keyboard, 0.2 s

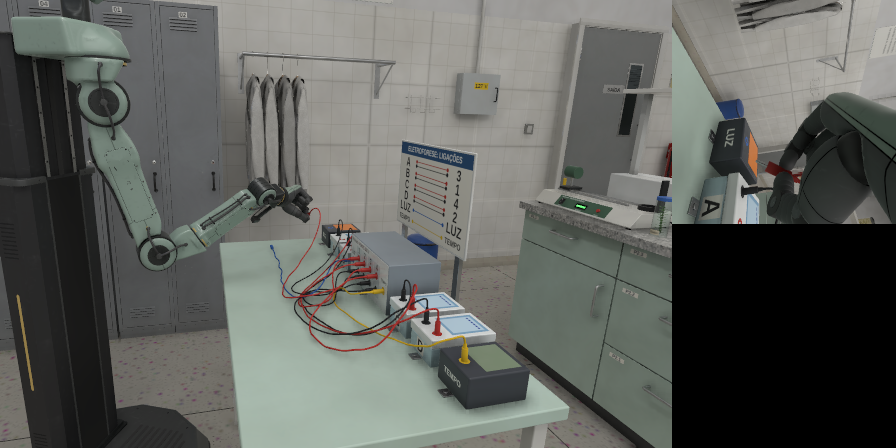R -81 375 1540, 70 64 31, -9 -35 93, 0, tips 22 43 128, 25 66 131, 8 54 76, -13 51 68. Base. Camera 528, 1 25 97, 100 -3 0

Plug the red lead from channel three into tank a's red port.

> d33 f4 w6 k4 q5 l9
